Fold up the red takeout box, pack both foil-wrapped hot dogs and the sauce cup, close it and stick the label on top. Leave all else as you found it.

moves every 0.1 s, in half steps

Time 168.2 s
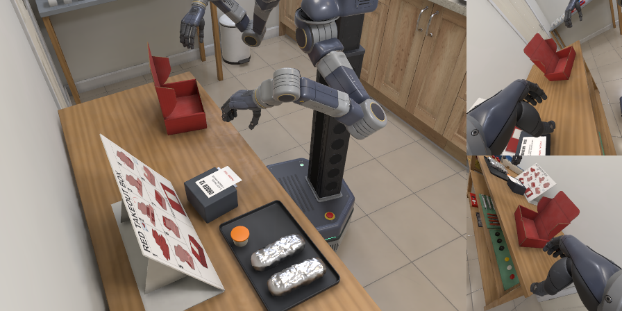C543 R451694629492598481461479410074t515502624i521591625m504591625r487592622l473593608e511706669 L497684483484598512578520441050t515485625i521421625m504420625r488420622l473418609e584683474

B499520504
B498528506
B498535508
B497541509
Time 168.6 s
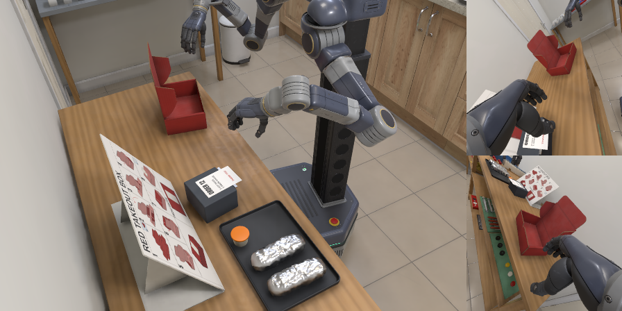C543 R453694616492598481463479410074t515502624i521591625m504591625r487592622l473593608e514706657 L502684471483598512579520442050t515485625i521421625m504420625r488420622l473418609e590683464

B497548510
B496553512
B496558513
L503500497 B495561513
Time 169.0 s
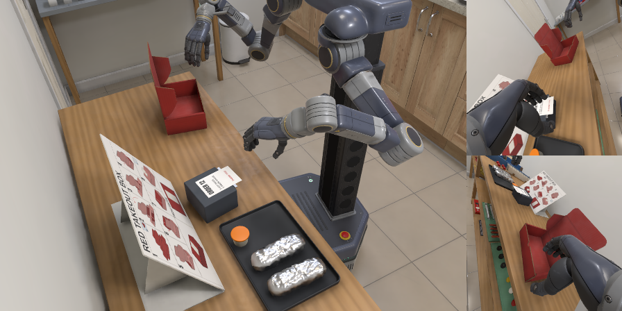C543 R460694591493598480466479408074t515502624i521591625m504591625r487592622l473593608e518706633 L513684447483598511581520445050t515485625i521421625m504420625r488420622l473418609e601683443

B495564514
B495566515
B495567515
B495567514
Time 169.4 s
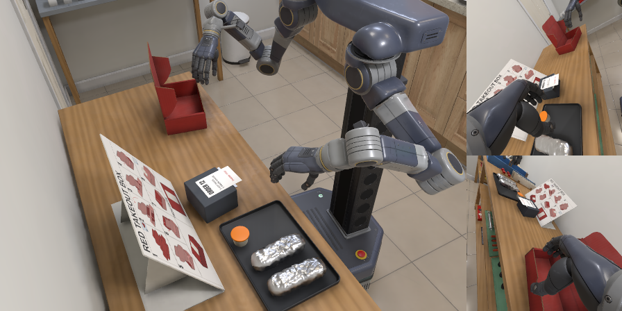C543 R469694558493598480470479407074t515502624i521591625m504591625r487592622l473593608e526706604 L529684417482598511583521449050t515485625i521421625m504420625r488420622l473418609e617683417

B495566514
B495564514
B495561514
B496557513
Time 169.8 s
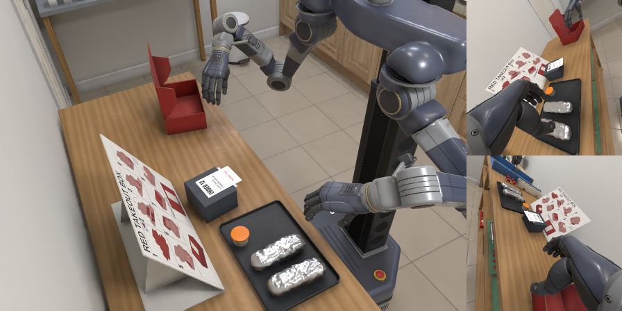C543 R480694527494598480474479406074t515502624i521591625m504591625r487592622l473593608e534706575 L546684388482598510586521453050t515485625i521421625m504420625r488420622l473418609e633683393

B496552511
B497547510
B497541509
B498534507
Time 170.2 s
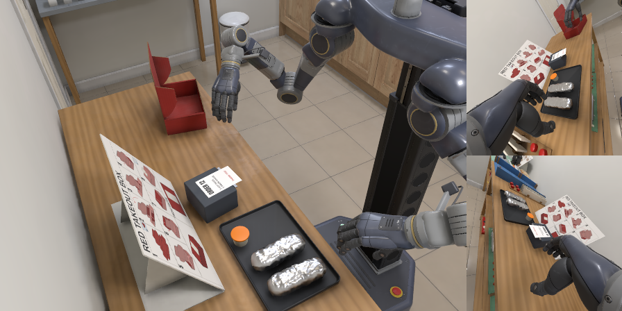C543 R488694504495598480478479405074t515502624i521591625m504591625r487592622l473593608e541706554 L559684367482598510587521455050t515485625i521421625m504420625r488420622l473418609e646683375

B498526506
B499518504
B499510502
hold
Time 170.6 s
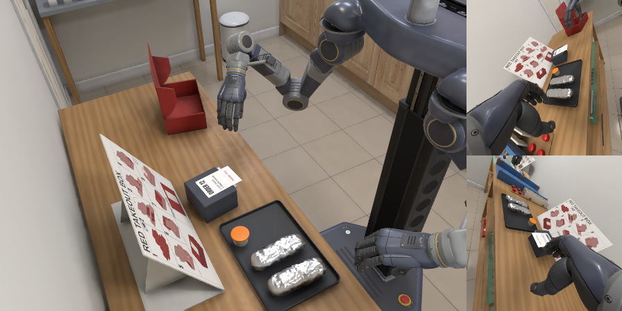C543 R492694495495598480479479405074t515502624i521591625m504591625r487592622l473593608e544706545 L564684359481598509588521457050t515485625i521421625m504420625r488420622l473418609e651683368

hold
hold
hold
hold
